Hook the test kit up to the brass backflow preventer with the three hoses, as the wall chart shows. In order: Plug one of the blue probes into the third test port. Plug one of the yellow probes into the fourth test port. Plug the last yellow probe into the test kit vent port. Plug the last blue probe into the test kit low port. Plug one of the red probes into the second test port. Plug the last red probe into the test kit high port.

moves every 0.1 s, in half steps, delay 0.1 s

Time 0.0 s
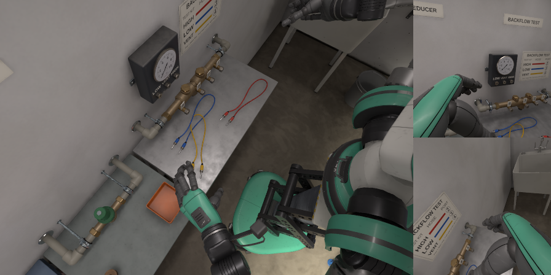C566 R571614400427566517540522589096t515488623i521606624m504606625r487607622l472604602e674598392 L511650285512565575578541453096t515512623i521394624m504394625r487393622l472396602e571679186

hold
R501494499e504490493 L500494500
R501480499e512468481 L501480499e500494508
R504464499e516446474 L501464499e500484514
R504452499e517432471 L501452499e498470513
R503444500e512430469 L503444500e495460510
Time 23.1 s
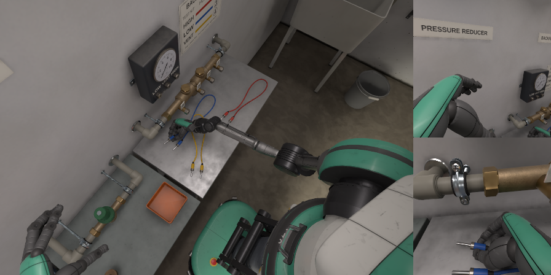C566 R479743355448576460440500580001t516535625i516558626m506544567r490540559l479540554e589686311 L449625252522565573571541442096t515512623i521394624m504394625r487393622l472396602e495659151

R528476482t500513496i502488496l500501498
R539470480500502500500m500500497r500501498l500501498
R545464481498506499500t501514496i503486495m500501498
R549458484497508498500t501517495i503483494r499501499l500501499
R546454491496514495500t501519493i503481492r499502499
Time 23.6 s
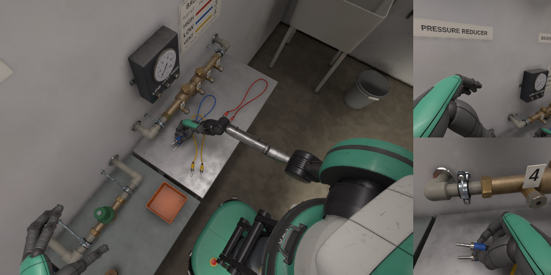C566 R489735351448576462443501582002t516534625i517559626m506545563r490542556l478541551e601690305 L449625252522565573571541442096t515512623i521394624m504394625r487393622l472396602e495659151

R545452500493522493500t502522491i503479491
R547458509491530492500t503524490i504477490e532506476
R549464512492534490500t503527489i505476489e531502482
R550468518490534489500e530498493
R551468521489534491500e525498495
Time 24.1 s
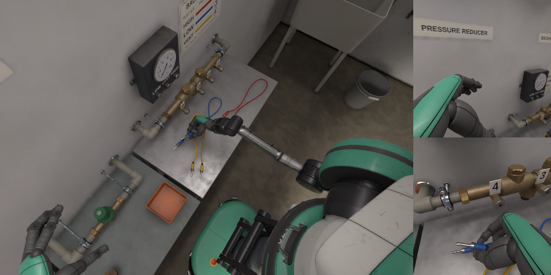C566 R502724353444578471466511594002t515535625i516558626m506545563r490543556l478542551e610691298 L449625252522565573571541442096t515512623i521394624m504394625r487393622l472396602e495659151

R553474522490534489500e516502486
R553476524490536489500e514502490
R554478527490536489500e515498502
R553480532490534489500e513496506
R552482533490534489500e502498501
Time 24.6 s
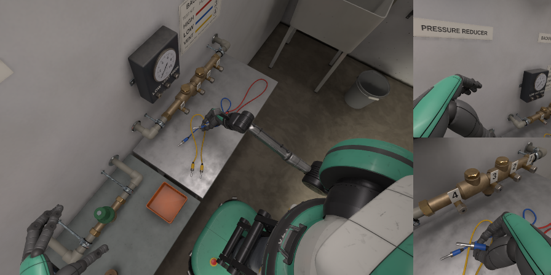C566 R516718360444581482499522598002t515535625i516558626m506545563r490543556l478542551e614691297 L449625252522565573571541442096t515512623i521394624m504394625r487393622l472396602e495659151

R551484535490534489500
R547486535490534489500
R544490535490534489500
R538490536492534490500
R534492536492536490500t503519493i503482493e482498524
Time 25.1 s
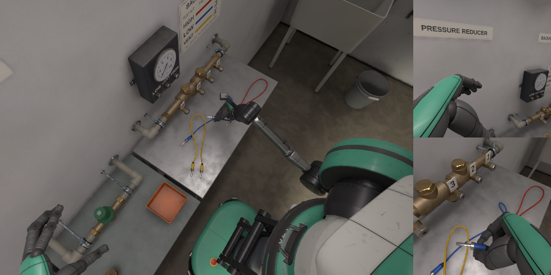C566 R529715370447584492531529591002t515535625i516558626m506545563r490543556l478542551e611691297 L449625252522565573571541442096t515512623i521394624m504394625r487393622l472396602e495659151

R530494535491536487500t503517494i503485494e478496531
R524494537491534487500t502513496i502489496e467496529
R512492536492532490500e457494527
R502496537492532490500
R496496536494526491500i502488496
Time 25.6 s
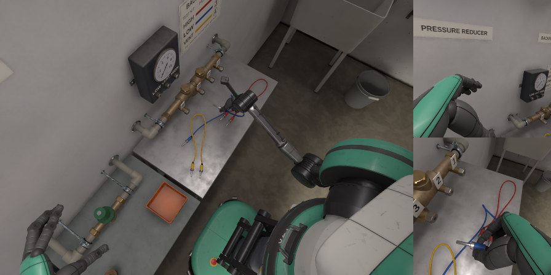C566 R534713379453588500560531574002t517535625i516559626m506545563r490543556l478542551e602690305 L449625252522565573571541442096t515512623i521394624m504394625r487393622l472396602e495659151

R491498532494520494500
R488498526498512496500
R488498519498506499500
R494498510
R498500503
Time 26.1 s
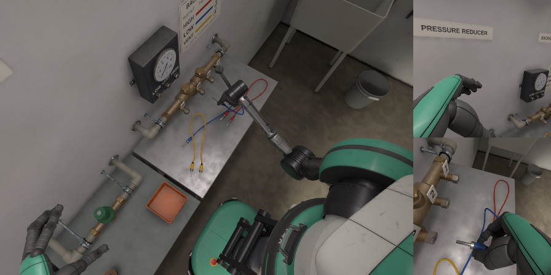C566 R532713385456590502568532566002t517535625i516559626m506545563r490543556l478542551e595688310 L449625252522565573571541442096t515512623i521394624m504394625r487393622l472396602e495659151

hold
hold
hold
hold
R500500500
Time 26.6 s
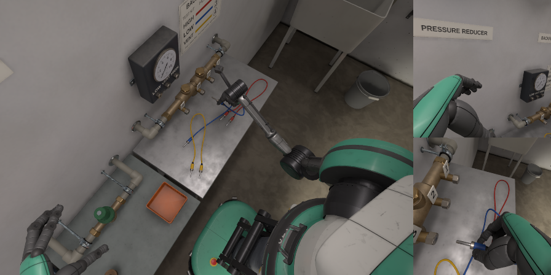C566 R532713386456590502568532566002t517535625i516559626m506545563r490543556l478542551e595688310 L449625252522565573571541442096t515512623i521394624m504394625r487393622l472396602e495659151

hold
hold
hold
hold
R496500502
R492500505502498501500
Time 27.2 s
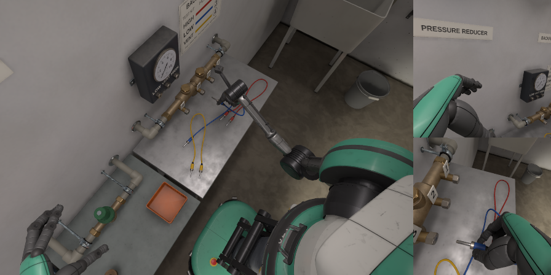C566 R532713386456590502568532566002t517535625i516559626m506545563r490543556l478542551e594688310 L449625252522565573571541442096t515512623i521394624m504394625r487393622l472396602e495659151

R485500509502496501500
R481502511501494503500
R480502513502494504500
R480502513502496504500
R485500509501496503500
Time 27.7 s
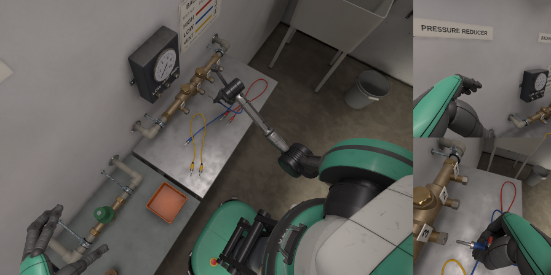C566 R527714389454589502564532569002t517535625i516558626m506545563r490543556l478542551e592687312 L449625252522565573571541442096t515512623i521394624m504394625r487393622l472396602e495659151

R490500505
R495500504502500501500
R499500502502500501500
hold
hold
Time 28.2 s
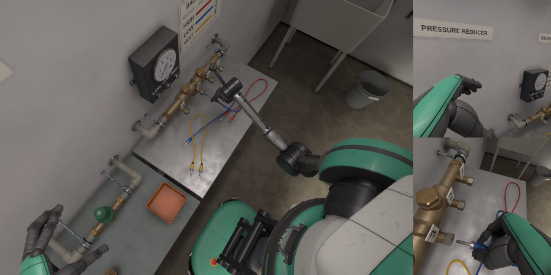C566 R525714390453588502563532570002t517534625i516558626m506545563r490543556l478542551e591686312 L449625252522565573571541442096t515512623i521394624m504394625r487393622l472396602e495659151

R500498500
R499496502
R496496502
R495498504
R492498505
R491498506
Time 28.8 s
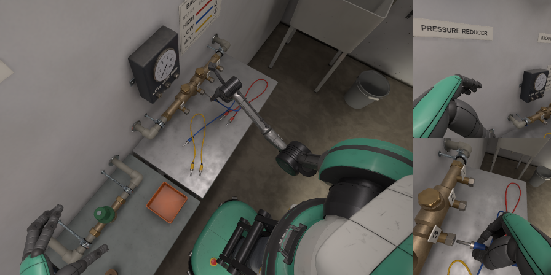C566 R524713390453588502563532570002t517534625i516558626m506545563r490543556l478542551e590686313 L449625252522565573571541442096t515512623i521394624m504394625r487393622l472396602e495659151

R491500506
R492500505
R492500505
R494500506
R495500504
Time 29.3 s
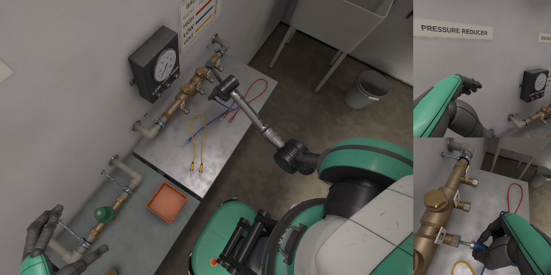C566 R522714392453588502563532570002t517534625i516558626m506545563r490543556l478542551e588685314 L449625252522565573571541442096t515512623i521394624m504394625r487393622l472396602e495659151

hold
hold
hold
R500502500504502505500t499511497i501491497
R498506499508504510500t499509497i501493498m500500501r500500501
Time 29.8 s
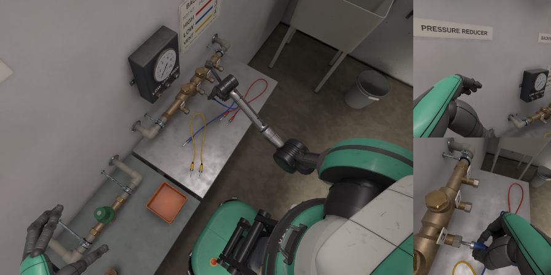C566 R522714392452588503563532570002t517534625i516559626m506545563r490543556l478542551e588685314 L449625252522565573571541442096t515512623i521394624m504394625r487393622l472396602e495659151

R499510497513506513500t499507498i500494499m500499502r500499502l501499502e525514480
R500512496515508517500i501495499m500499503r500499503e535514482
R500512496514506516500m500499503r500499503l501499503e536510488
R500512496510504511500i501494498m500500503e529506492
Re515502498
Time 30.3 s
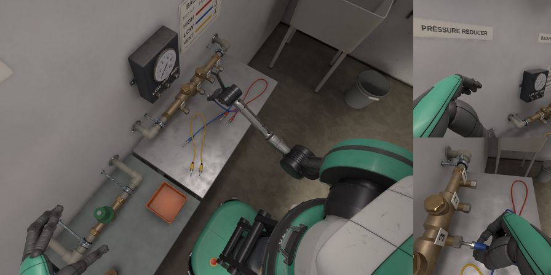C566 R521715392442580516563532571002t516535625i516559626m506544566r490542559l479541554e596688310 L449625252522565573571541442096t515512623i521394624m504394625r487393622l472396602e495659151

R498506499501502503500t500506499m500500502r500499501l500500501
Rt501503499i500498499r500499501
Ri500499500m500500502r500499502l500499502
hold
Rt501501500m500500502r500500502
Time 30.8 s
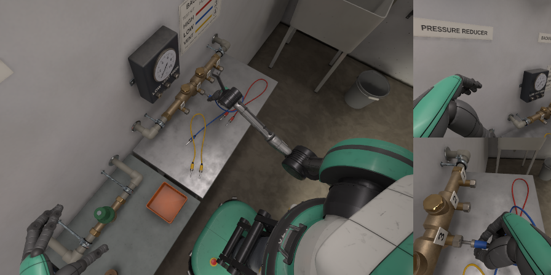C566 R521716391441579516563533570000t516538624i516556625m507544569r490541561l478540556e596688310 L449625252522565573571541442096t515512623i521394624m504394625r487393622l472396602e495659151

hold
Rt501504499i501496498
R497500501t502509497i501492497m500500498r500500499l501501499
R492500502498502499500t502510497i501491497m500500497r500500497l501501498
R488498504
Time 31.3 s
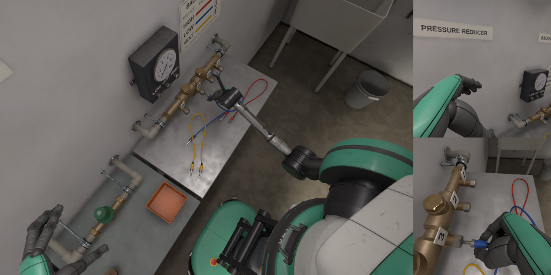C566 R520716392442580516564533570000t516540623i516554624m507544569r490541561l479540555e595688310 L449625252522565573571541442096t515512623i521394624m504394625r487393622l472396602e495659151

R485498505t502510497i501491497m500500497r500500497l500501498
R485498505502500501500t503511496i502488495m500500497r500501497l500500498
R490498505t504514495i503486494m500500497l500501498
Rt505515494i503484493m500500497r500501498l500501498
Rt505517492i503483492m500501498r500501498
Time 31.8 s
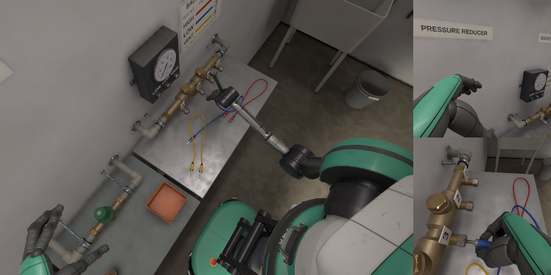C566 R519717392442580516564533569000t514542623i518552624m507545564r490542557l478541552e594687311 L449625252522565573571541442096t515512623i521394624m504394625r487393622l472396602e495659151

R493494503t506518492i503482491
Rt506518492i503481491l500500499
R496496502t506513495i502487494
R497498501t506508497i501492497r500501499
R499498502500500500500t505504499i500496499
R499496502t505502499i500497499
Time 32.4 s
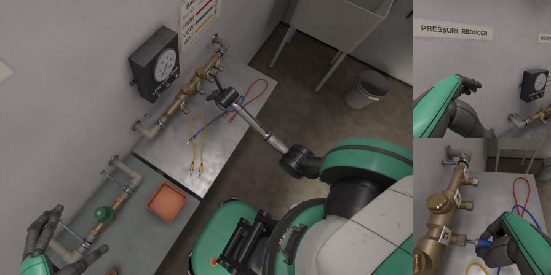C566 R519717392442580516564533569000t515542623i517553624m507546563r490543556l478542551e594687310 L449625252522565573571541442096t515512623i521394624m504394625r487393622l472396602e495659151

R499492502t503500500i500499500m500499501r500500501l501500501
R499488502i500499500m500499502r500499502l501499502
R500486504t502500501i500499500m500499503r500499503l501499503
R501488503t501499501i500499500m500499504r500499503
R501490503m500499504r500499503l500499503
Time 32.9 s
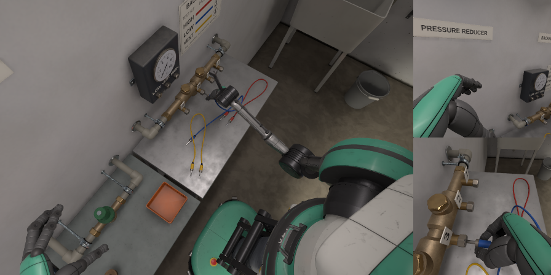C566 R519716392442580516564533569000t515539624i516556626m507544565r490542558l479541553e593687311 L449625252522565573571541442096t515512623i521394624m504394625r487393622l472396602e495659151

Rt501500500r500499503
Ri500497499m500500503r500499503l500499502
Rl501500502
Rm500500502r500500502
Ri500497499
R500494500m500500501
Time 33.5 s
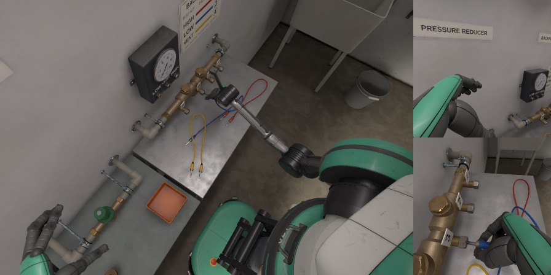C566 R519715393442580516564533569000t515537625i516558626m507544571r490541563l479540557e593687311 L449625252522565573571541442096t515512623i521394624m504394625r487393622l472396602e495659151

Rl500499501
R501494498m500500501
Rr500499501
R501498498
hold
hold
R502496501
hold
R502494501
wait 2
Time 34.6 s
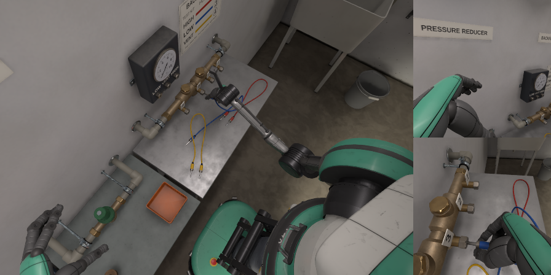C566 R519714393442580516564533569000t515536625i515559626m507544572r491540564l479539558e593687311 L449625252522565573571541442096t515512623i521394624m504394625r487393622l472396602e495659151

R501500498
R501504498
R499504497
R499504497
hold
hold
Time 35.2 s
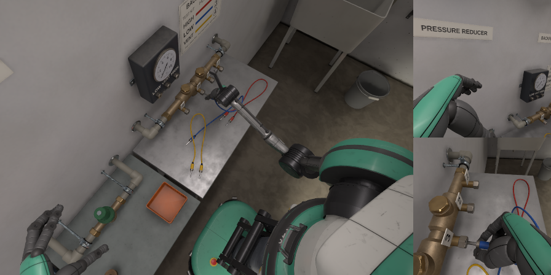C566 R519715393442580516564533569000t515537625i516558626m507544572r491540564l479539558e593687311 L449625252522565573571541442096t515512623i521394624m504394625r487393622l472396602e495659151

hold
Rt501505498i501492497
R497498501t501510497i502488496m500500498r499501498l500501498
R494498501t501511496i502487495m500500497r500500497
R492498502t502512496i502487495l501501497
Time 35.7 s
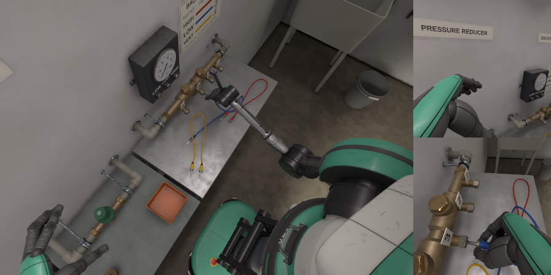C566 R518716393442580516564533569000t515538624i516557626m507544571r490541563l479539557e593687311 L449625252522565573571541442096t515512623i521394624m504394625r487393622l472396602e495659151

R491498504t503513495i503485494m500500497r500500497
R488498504t504515495i503483494m500500497r500500497l501501498
Rt504516494i503482492m500500497l500500498
Rt505518493i504479491m500500497r500501497l500500498
Rt506519492i505477489m500500497l500500498
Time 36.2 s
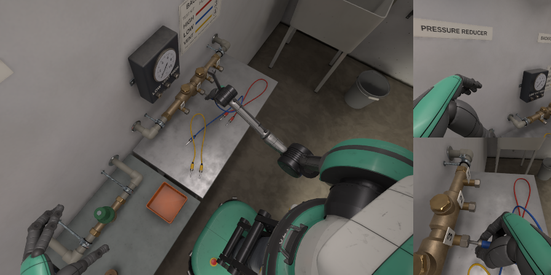C566 R518716393442580516565533569000t514541623i516555625m507544566r490540559l479540553e592687311 L449625252522565573571541442096t515512623i521394624m504394625r487393622l472396602e495659151

hold
R493494503m500501498r499501499l500501499
R493496503i504479490r499501499
R493498503
R492498505t504520492r500501499l500501499
R491500506
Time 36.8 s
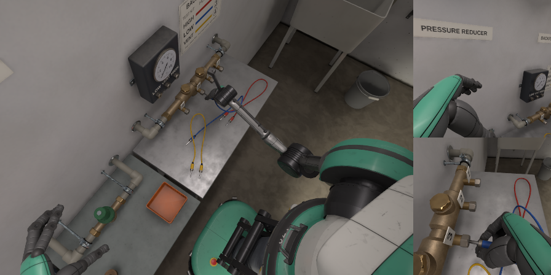C566 R517717393442580516564533569000t514542623i517553624m507546562r490542556l478541551e592687311 L449625252522565573571541442096t515512623i521394624m504394625r487393622l472396602e495659151

R491500506
R491498506
hold
hold
hold
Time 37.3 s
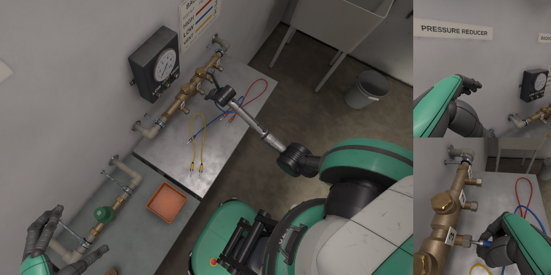C566 R516717394442580516564533569000t512543623i517553624m507545562r490543556l478542551e591686312 L449625252522565573571541442096t515512623i521394624m504394625r487393622l472396602e495659151

hold
R495496504
R492496505
R492496505
R492496505
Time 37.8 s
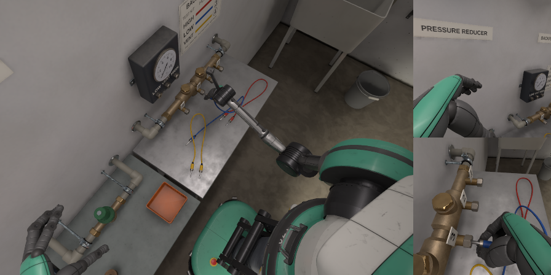C566 R516717394442580516564533569000t512543623i517553624m507545562r490543556l478542551e590686312 L449625252522565573571541442096t515512623i521394624m504394625r487393622l472396602e495659151

R492496505
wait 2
R496498502t504514494i502485493
R499498502500500500500t502505498i501495498
Rt500499500i500501500
Rt500499500i500501500
Rt500498500i500501500
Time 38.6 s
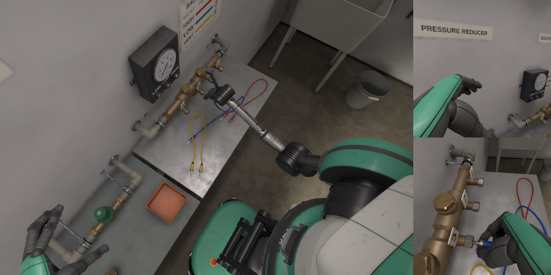C566 R516717394442580516564533569000t512540623i516556625m507545562r490543556l478542551e590686312 L449625252522565573571541442096t515512623i521394624m504394625r487393622l472396602e495659151

Rt501498500i500502500
R500500500t501494500i500505500m500500502r500499502l500499501
R501500498502498501500t502492501i499507500m500500503r500497504
R512498496503492507500t502493501i499506501m500499507r500498508l501498505
R523494493505486510500i499503501m499498509r500499506l500499503
R530492491509484513500t501498501r500500503l501498506e561512487
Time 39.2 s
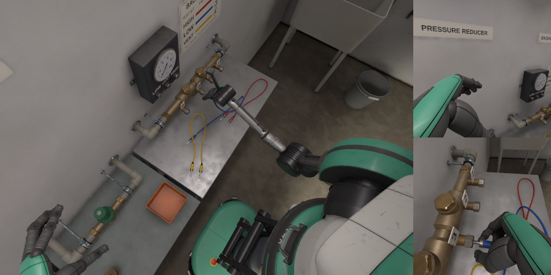C566 R517717394439578515561533572006t514532624i516563625m507544567r490540561l478540554e595688311 L449625252522565573571541442096t515512623i521394624m504394625r487393622l472396602e495659151

R530490491507484514500m499500503r500500502
R519494493505490510500m500500502r500500502l501499504
Rt501500500r500500502
Rm500500502r500500502
hold
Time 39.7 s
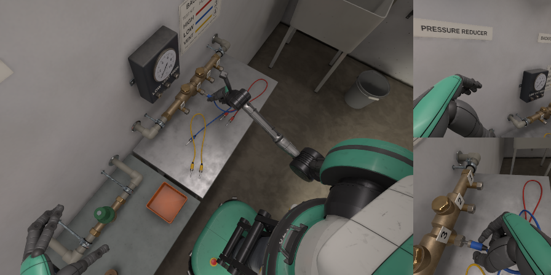C566 R521715392432572513551534579007t515531624i515563626m506543573r490540565l479539559e603689308 L449625252522565573571541442096t515512623i521394624m504394625r487393622l472396602e495659151

Rt500503500i500497500
Rt500505500i500495500
Rt500505500i500495500
Rt500505500i501494500
Rt501508497i502491497
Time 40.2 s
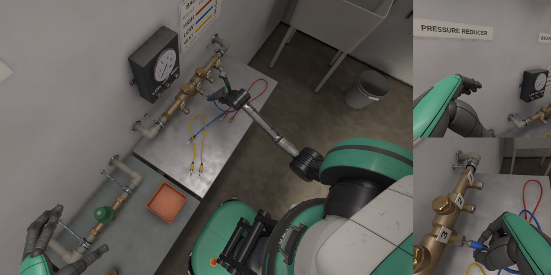C566 R521715392432572513551534579003t515534625i516560626m506543574r490540566l479539559e603689308 L449625252522565573571541442096t515512623i521394624m504394625r487393622l472396602e495659151

Rt502523491i504477490m500500497r500500497l500501498
Rt505536481i507466480
Rt505539478i506463476m500500497r500500497l501500497
Rt506541475i505460473m500500497r500500497l501501498
Rt507541475m500500497r500500497l501501498
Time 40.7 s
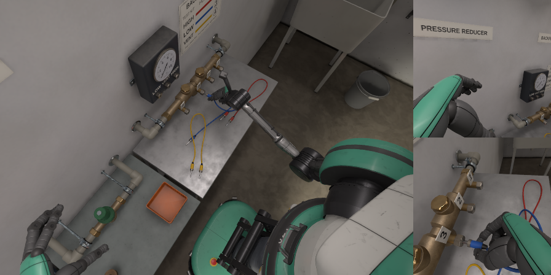C566 R521715392432572513552534579000t515538623i517556625m506543571r490540563l479539557e603689308 L449625252522565573571541442096t515512623i521394624m504394625r487393622l472396602e495659151

Rm500500497r500500497l500500498
Rt507535479m500500497r500500497l500500498
R504490505
R498490506m500500497r500501497l500501498
R493492507
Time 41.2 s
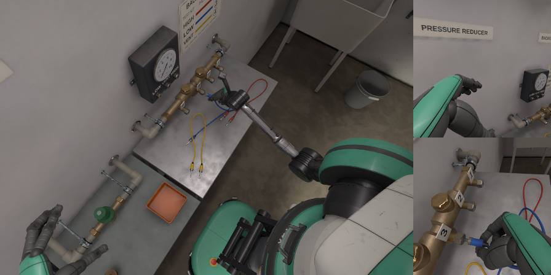C566 R521716392433573513552534579000t515542622i517554624m506544567r490540559l479540554e602689308 L449625252522565573571541442096t515512623i521394624m504394625r487393622l472396602e495659151

R485492509m500500497l500501498
R475492513
R472490518m500501498r499501499
R471488519t509533479i508465476l500501499
R469486518
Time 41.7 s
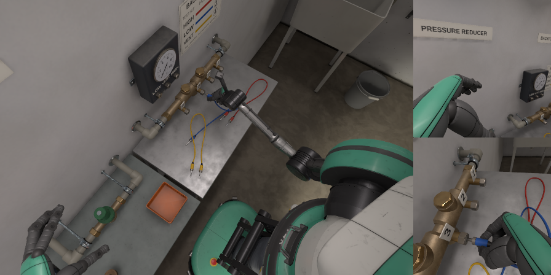C566 R518717393433573513552534578000t510546620i517551623m506545563r490541557l478541552e599688310 L449625252522565573571541442096t515512623i521394624m504394625r487393622l472396602e495659151

R471486519t511532480r500502499
R479484515
R492484505
R503484499
R507484497
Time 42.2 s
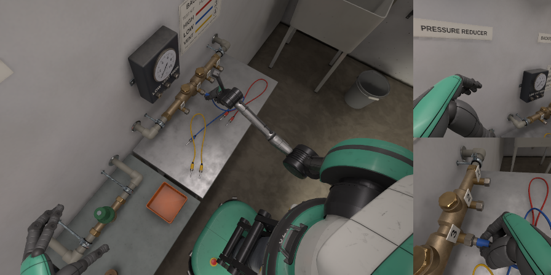C566 R516717394433573513552534578000t508547619i517551623m506546562r490543556l478542551e598688310 L449625252522565573571541442096t515512623i521394624m504394625r487393622l472396602e495659151

R507484497
hold
hold
R501492498t509524487i506473484
R497496501500500500500t503509497i502490496
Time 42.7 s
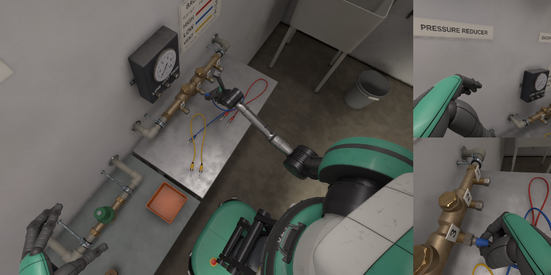C566 R516717394433573513552534578000t509547619i517551623m506545562r490543556l478542551e598688310 L448625253522565573571541442096t515512623i521394624m504394625r487393622l472396602e495659151

R497498501t500499500i500501500
Rt500499500i500501500
Rt500499499i499501499
Rt501498499i500501499
Rt501497500i500503500
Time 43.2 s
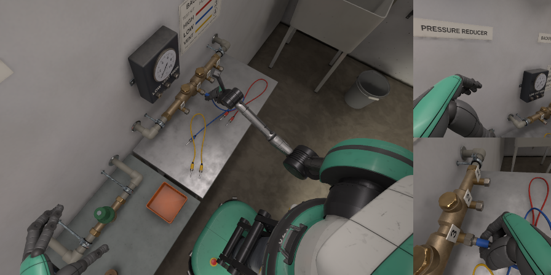C566 R516717394433573513552534578000t508544620i517554623m506545563r490543556l478542551e597688310 L449625252522565573571541442096t515512623i521394624m504394625r487393622l472396602e495659151

R501500498m500501500
hold
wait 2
R503500499
R507496497t502495502i499501501m500498503r500499502l500499501
R513492494t504492503i499504501m500500504r500498506l501498505
